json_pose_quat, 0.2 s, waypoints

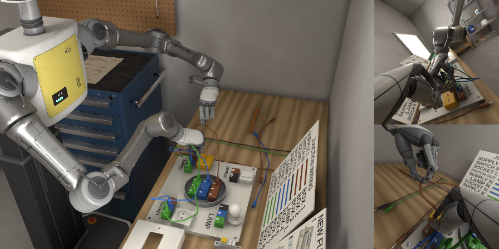R 513 190 72, -10 33 -94, 93 37 4, 0, tips 17 39 134, 17 60 136, 7 49 67, -11 47 60. L 526 268 143, 7 -33 -94, -20 92 -34, 0, tips 19 -46 123, 20 -58 124, 7 -49 67, -11 -46 60. Base. Camera 912 -895 966, -30 77 -56, 94 35 -3
{"right": {"position": [0.513, 0.190, 0.072], "rotation": [0.136, -0.549, -0.817, -0.113], "gripper": 0.000, "thumb": [0.017, 0.039, 0.134], "index": [0.017, 0.060, 0.136], "middle": [0.007, 0.049, 0.067], "ring": [-0.011, 0.047, 0.060]}, "left": {"position": [0.526, 0.268, 0.143], "rotation": [0.019, -0.107, 0.979, -0.173], "gripper": 0.000, "thumb": [0.019, -0.046, 0.123], "index": [0.020, -0.058, 0.124], "middle": [0.007, -0.049, 0.067], "ring": [-0.011, -0.046, 0.060]}, "base": [0.000, 0.000, 0.000]}

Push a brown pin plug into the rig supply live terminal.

{"right": {"position": [0.509, 0.191, 0.068], "thumb": [0.022, 0.078, 0.114], "index": [0.025, 0.022, 0.113], "middle": [0.007, 0.048, 0.068], "ring": [-0.011, 0.046, 0.060]}, "left": {"thumb": [0.021, -0.062, 0.115], "index": [0.022, -0.041, 0.115], "middle": [0.007, -0.048, 0.068]}}
